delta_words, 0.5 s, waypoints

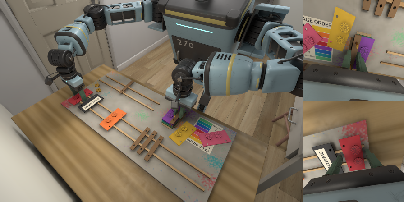R -370 531 561, 0 100 0, -79 0 61, 69. L 105 508 417, 0 100 -1, -80 1 61, 16. Base. Camera 561, -1 72 70, 100 2 0

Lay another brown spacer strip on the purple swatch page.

R down 1 away 1 close 17 L right 0 open 15 B500500500
